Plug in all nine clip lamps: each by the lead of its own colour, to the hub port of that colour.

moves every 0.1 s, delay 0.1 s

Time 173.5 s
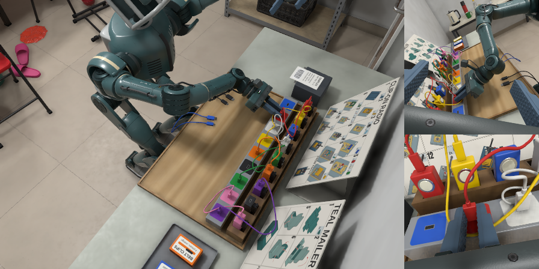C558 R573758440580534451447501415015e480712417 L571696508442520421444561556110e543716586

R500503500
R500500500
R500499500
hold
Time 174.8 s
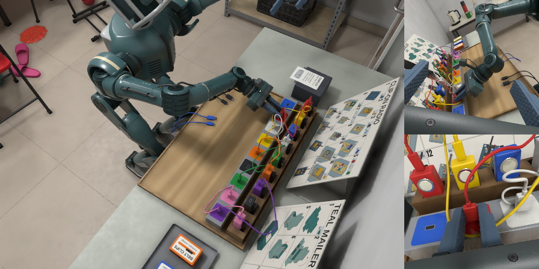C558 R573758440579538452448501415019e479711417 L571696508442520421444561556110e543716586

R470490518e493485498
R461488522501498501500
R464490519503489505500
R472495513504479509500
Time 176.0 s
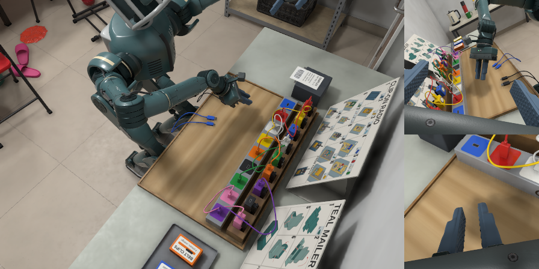C558 R543753452569570519526500403019e448697395 L571696508442520421444561556110e543716586

R484503499494474511500e500525488
R482502498493472512500
R482502498491470511500
R483502497490469510500
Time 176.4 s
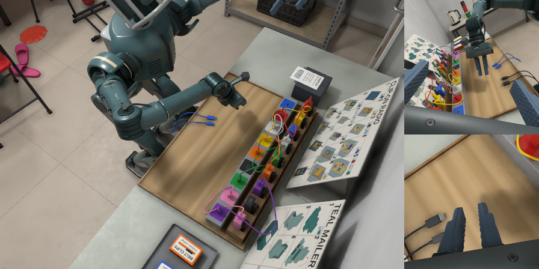C558 R535754451541583537566501425019e448707390 L571696508442520421444561556110e543716586

R483502495489470509500
R483502493488471508500
R484501493487471506500
R485501492487470505500
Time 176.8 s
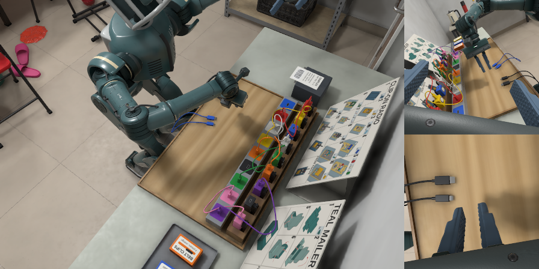C558 R528754449516592535590501456019e453708393 L571696508442520421444561556110e543716586

R486500491486470503500
R486500491486471501500e505491507
R487500491486471500500e502490506
R488501490486471499500
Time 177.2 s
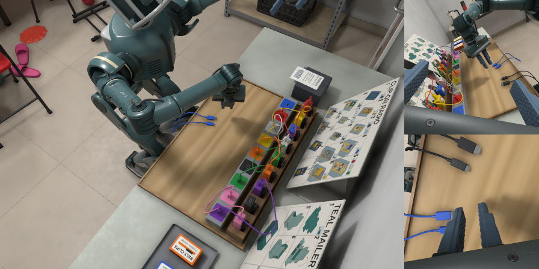C558 R521754444499599516600500506019e457704397 L571696508442520421444561556110e543716586

R489501490486471497500
R488500490487471495500
R489499490488471494500
R490499491488471493500
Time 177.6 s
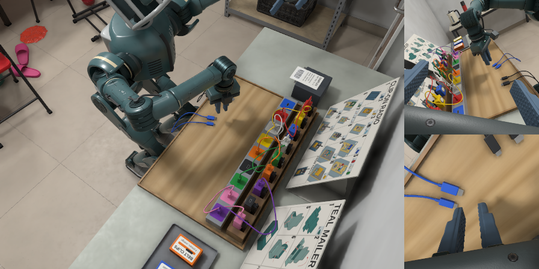C558 R516755440503600495587500550019e454702395 L571696508442520421444561556110e543716586

R490500491489471492500e481498490
R489500491491471490500e476500488
R489500492492471489500
R489501493493472489500
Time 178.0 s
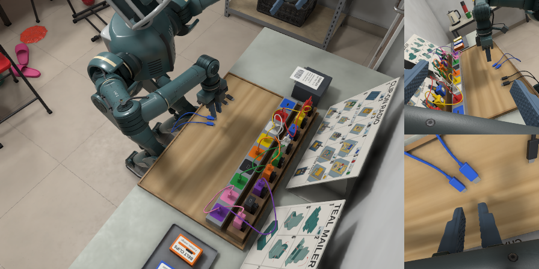C558 R512755436519597486561500579019e447702391 L571696508442520421444561556110e543716586

R489503493494474489500
R490505494496477490500
R493508496498483493500
R497511498499491497500
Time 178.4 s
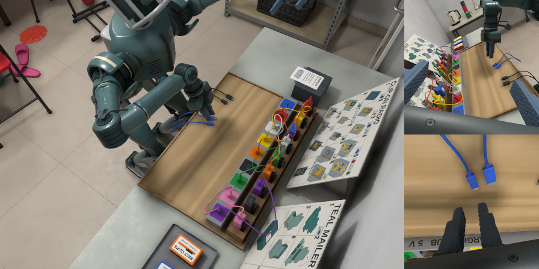C558 R506756433542590491521500598019e430710383 L571696508442520421444561556110e544716586

R499510500500497499500
R499505500500499500500
R500501500
hold
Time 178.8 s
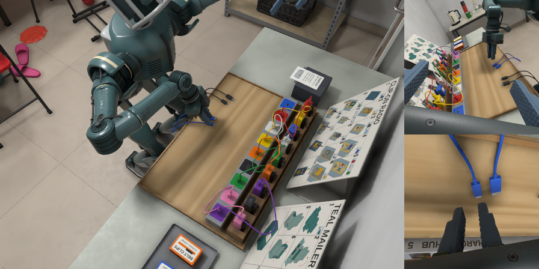C558 R506759433544589493515500599019e429712382 L571696508442520421444561556110e543716586

hold
R501505503
R502511507500501500500
R502517507
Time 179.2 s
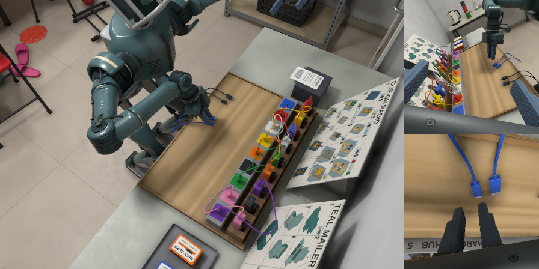C558 R506761434544589493516500599019e431712383 L571696508442520421444561556110e543716586

R501520504e506504500
R500516502500501499500
R500510501
R500505500500500500500
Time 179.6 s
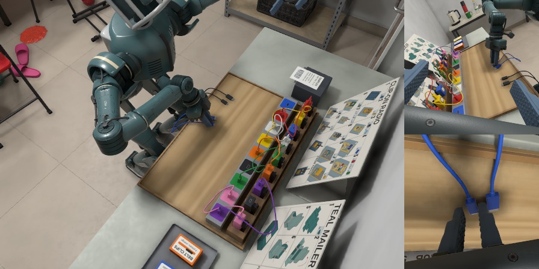C558 R507768436545589492517500598019e433714383 L571696508442520421444561556110e543716586

hold
hold
R499500500500500500481
hold
hold
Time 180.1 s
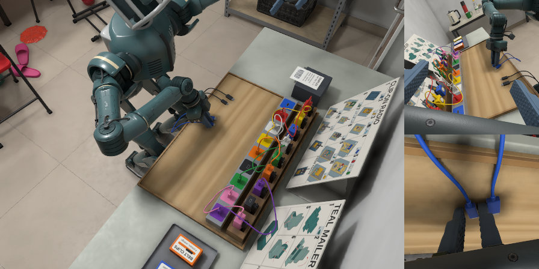C558 R507769436545589492517500599014e433714382 L571696508442520421444561556110e543716586

hold
hold
hold
R500497499
R501491499
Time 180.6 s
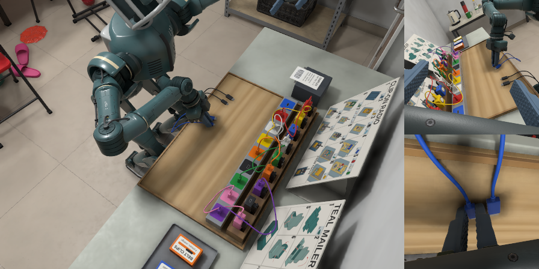C558 R506768435545589492517500599012e432714382 L571696508442520421444561556110e543716586

R501482499501505502500
R502474499502513506500
R506472497503520509500
R513476495504525510500
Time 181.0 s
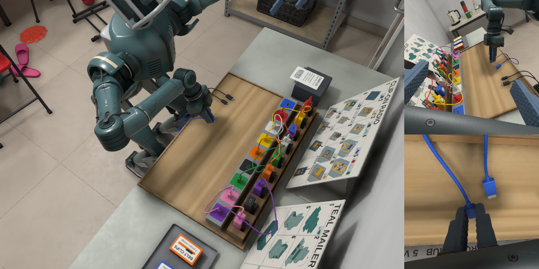C558 R508758434536593487535500594012e437708386 L571696508442520421444561556110e543716586

R518482494506528511500e528482517
R519485495507529510500
R518487495508530509500
R518488496510530508500
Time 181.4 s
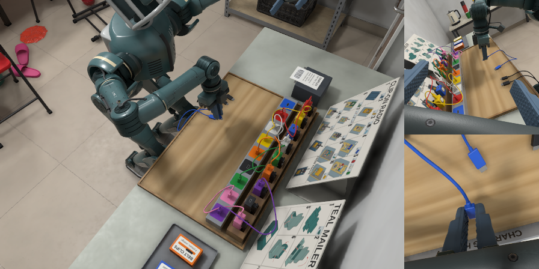C558 R516751432513598486572500569012e449702393 L571696508442520421444561556110e543716586

R518489496511529507500
R518489497511529506500
R518489498512529504500
R518489498512529503500
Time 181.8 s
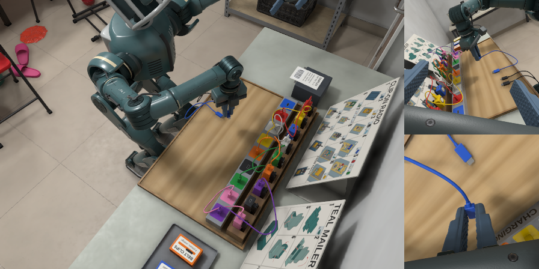C558 R523746431501600498593500536012e455701397 L571696508442520421444561556110e543716586

R518489498513529502500e508499506
R519489498513529500500
R519488498512529498500
R520488499512529497500
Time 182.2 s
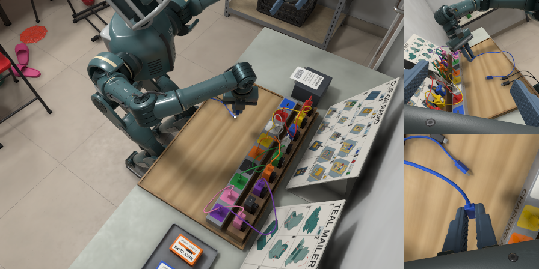C558 R531741431502598518600500491012e459702400 L571696508442520421444561556110e543716586

R521488498512529496500
R521489497512529495500
R521488496512529493500
R522488496510529491500
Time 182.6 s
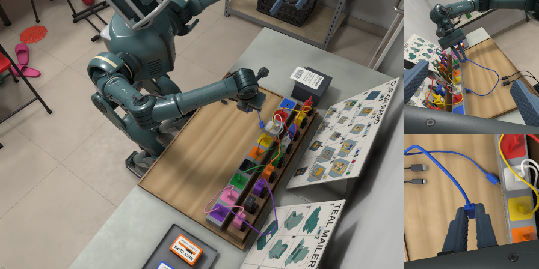C558 R542735430522592532582500443012e458703398 L571696508442520421444561556110e543716586

R523487495509529491500e489495495
R523487495508529490500e489493496
R523487494507529489500e489492497
R524487492506529488500
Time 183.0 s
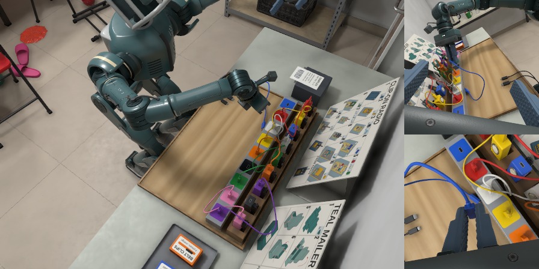C558 R552730428549583527549500413012e453700396 L571696508442520421444561556110e543716586

R525486491505530487500
R524486491504530487500
R524486490502529487500
R526486489500529487500
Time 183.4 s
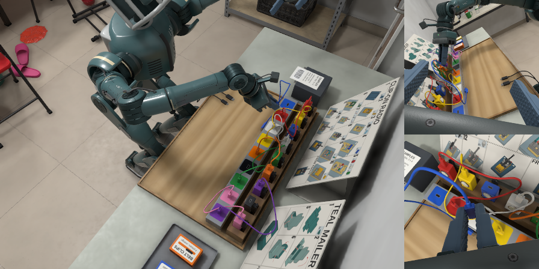C558 R562725424569571508511500401012e452696398 L571696508442520421444561556110e543716586

R527490489499530487500
R527496487498530487500e521480534
R523509487497528488500
R517523489496526489500
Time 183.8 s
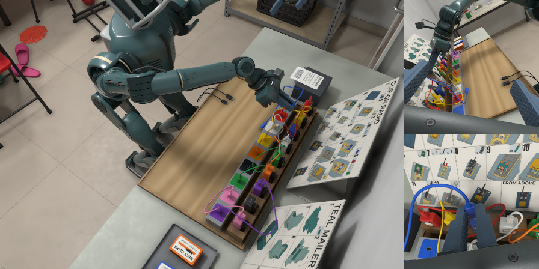C558 R575723418578555469463500407012e460686413 L571696508442520421444561556110e543716586

R511533492496519492500
R506535495498509496500
R503531497e510516496
R502521498e506515492
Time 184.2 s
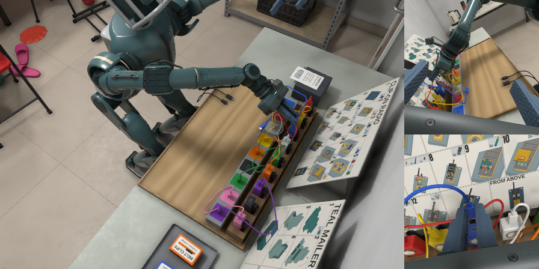C558 R578737416575548454447500415012e469691417 L571696508442520421444561556110e543716586

R501511499e503510494
R500504500
hold
hold
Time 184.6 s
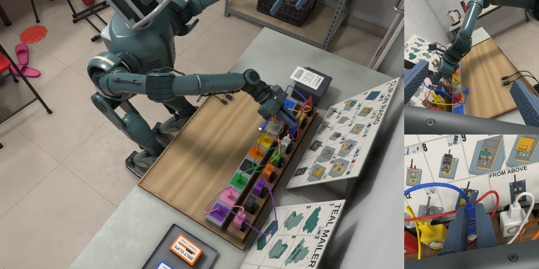C558 R579740416575548454447500415012e469694415 L571696508442520421444561556110e543716586

hold
hold
hold
hold
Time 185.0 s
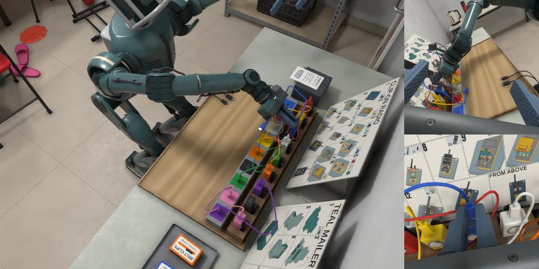C558 R579740416575548454447500415012e469694415 L571696508442520421444561556110e543716586

hold
hold
hold
hold
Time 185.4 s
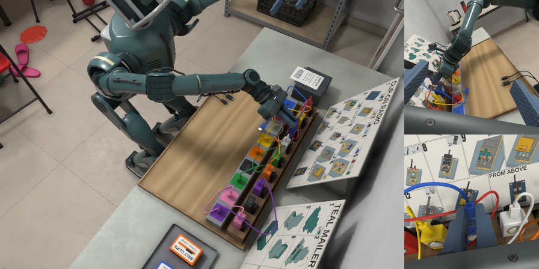C558 R579740416575548454447500415012e469694415 L571696508442520421444561556110e543716586

hold
hold
hold
hold
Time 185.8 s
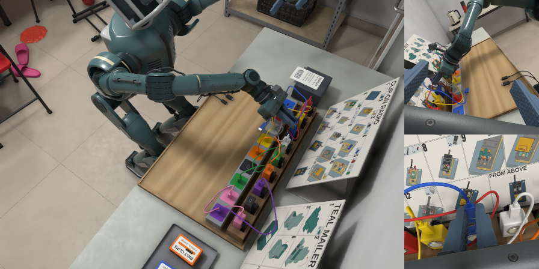C558 R579740416575548454447500415012e469694415 L571696508442520421444561556110e543716586

hold
hold
hold
hold
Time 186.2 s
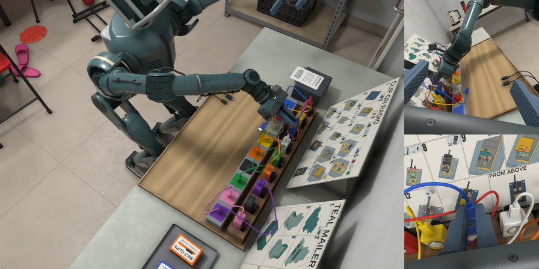C558 R579740416575548454447500415012e469694415 L571696508442520421444561556110e543716586

hold
hold
hold
R499496498
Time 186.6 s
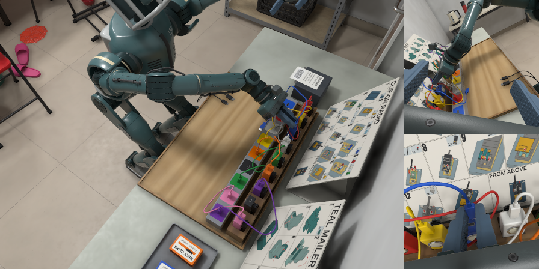C558 R579740416575548454447500415012e469694415 L571696508442520421444561556110e543716586

R499492497
R499493498
hold
hold
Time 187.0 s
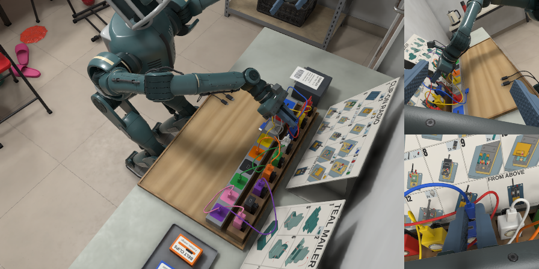C558 R578738415575548454447500415012e468693415 L571696508442520421444561556110e543716586

hold
R502507506500501499500
R503514510
R502513507
R501507502
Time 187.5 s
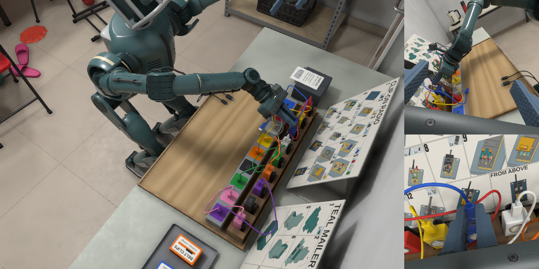C558 R579742417575547453447501415012e471695416 L571696508442520421444561556110e543716586

R500506500501500500500
R500508500
R500513500
R500520500
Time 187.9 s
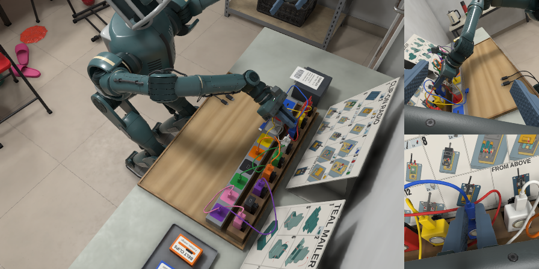C558 R579744418575547453447501416012e471696416 L571696508442520421444561556110e543716586

R500523500
R500523500
R501517500
R501509500e500498502
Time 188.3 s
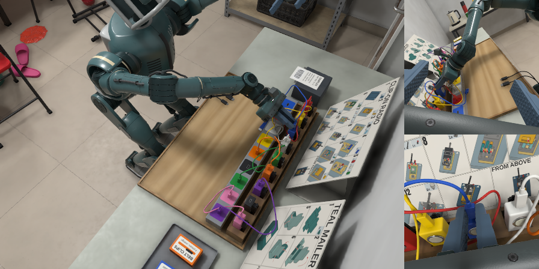C558 R579745418576543452446502416012e472697416 L571696508442520421444561556110e543716586

R500504500
R500501500
R500500500
hold
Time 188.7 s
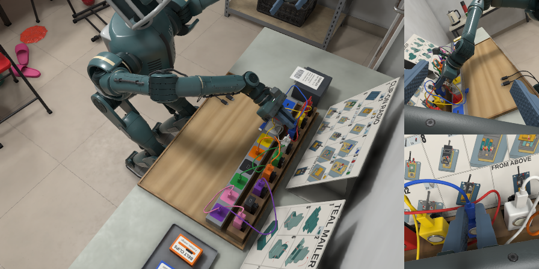C558 R579745418575547453447501415012e471696416 L571696508442520421444561556110e543716586

hold
R500500500500500500513
hold
hold
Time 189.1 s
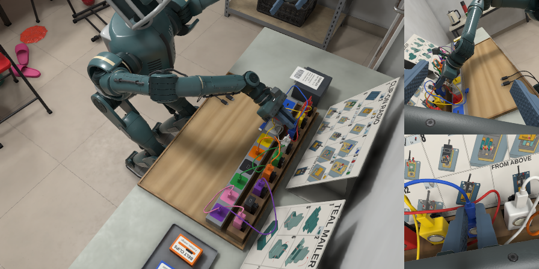C558 R579745418575548453447501415017e471696416 L571696508442520421444561556110e543716586

hold
R496498502
R489494507
R479488515
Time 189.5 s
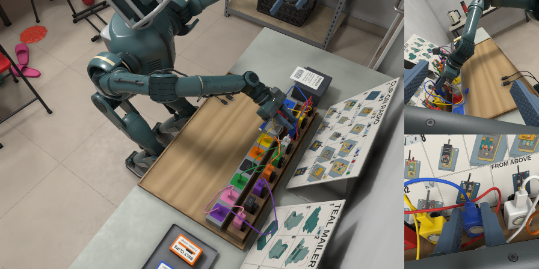C558 R578744418575548453446501416025e470694416 L571696508442520421444561556110e543716586

R466483523e480477499
R466484524503495504500e475477495
R476492520507486512500
R485499515508480519500
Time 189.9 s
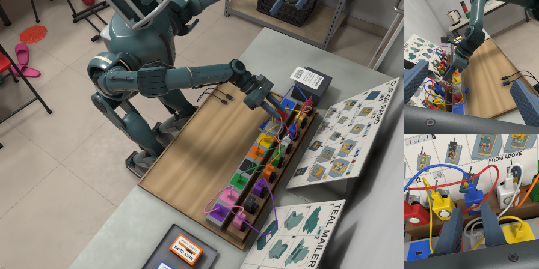C558 R564738427575552459452501412025e460686412 L571696508442520421444561556110e543716586

R489500512508478522500
R491500511507477523500
R491501510505477523500
R491502511503477524500
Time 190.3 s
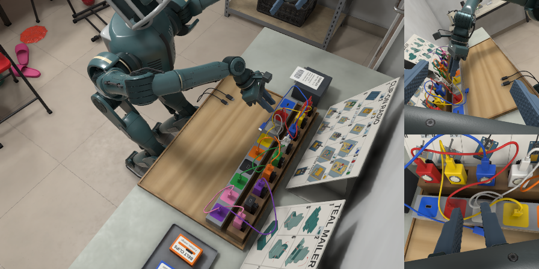C558 R559738433561578490483500401025e458690406 L571696508442520421444561556110e544716586

R490502511501476524500
R491503510498476524500
R493504509496476523500
R494506508494477523500
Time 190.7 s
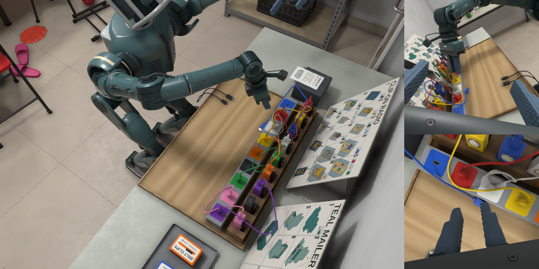C558 R555738437530595505519500402025e469695414 L571696508442520421444561556110e543716586

R494508504492477523500
R494509501490477522500
R495510498488477520500
R496512497487478519500
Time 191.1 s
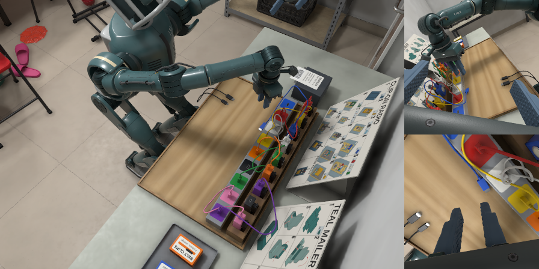C558 R553742439495600497553500415025e484702434 L571696508442520421444561556110e543716586

R496516496486480517500
R497521498489485512500
R499527498495493505500
R500529498
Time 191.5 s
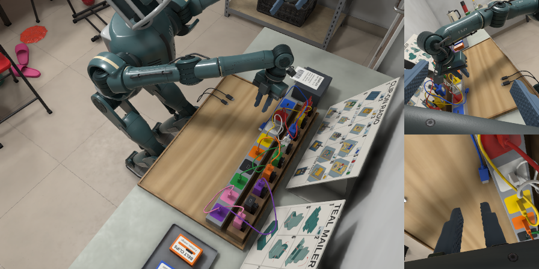C558 R552749438478595477572500431025e490711448 L571696508442520421444561556110e544716586

R500522499500500500500
R501513501
R501505500
hold
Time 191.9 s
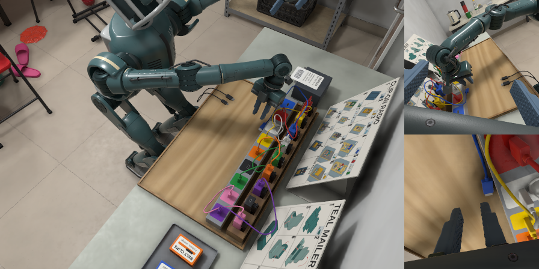C558 R552759438478594476574500432025e489713442 L571696508442520421444561556110e543716586

hold
hold
R499501497498493501500
R499503493497486502500
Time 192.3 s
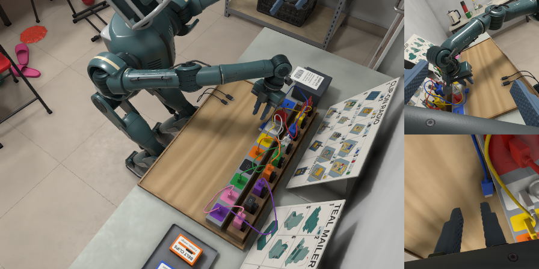C558 R552759437478594474576500435025e489712441 L571696508442520421444561556110e544716586

R500505492495481503500
R500506492494477504500
R501507494493476504500
R502508495493477503500
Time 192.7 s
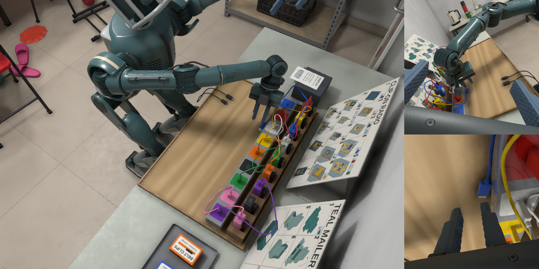C558 R552761434483591462591500460025e488710438 L571696508442520421444561556110e543716586

R502511498496485502500
R500512500499494500500
R500510500
R500505500500500500500
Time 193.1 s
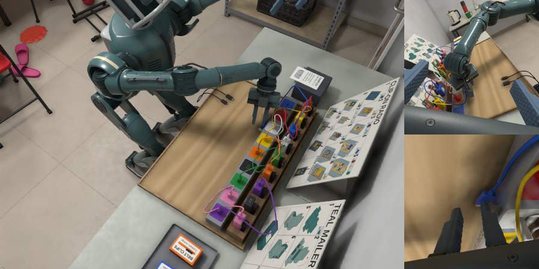C558 R552766433490588454597499478025e486709434 L571696508442520421444561556110e543716586

R496502503
R492501505
R491500506
R491500506
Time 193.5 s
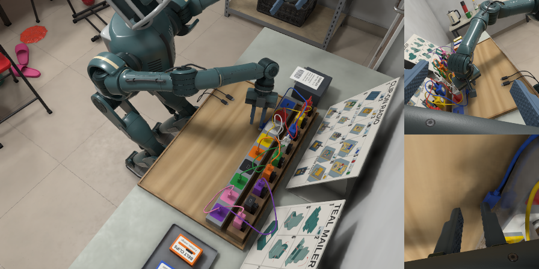C558 R549767435490588454597500477025e485708433 L571696508442520421444561556110e543716586

R491500506
R491500506
R491500506
R491499506
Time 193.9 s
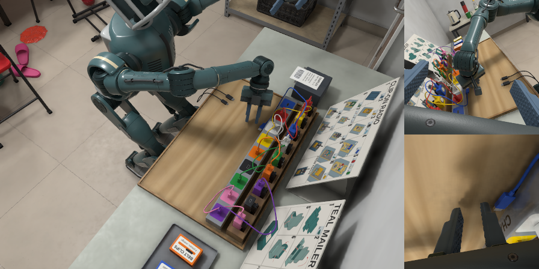C558 R545767438490588454597500477025e484705430 L571696508442520421444561556110e543716586

R494494503501503500500
R498488501502507499500
R502486501505516498500
R504488502507524497500
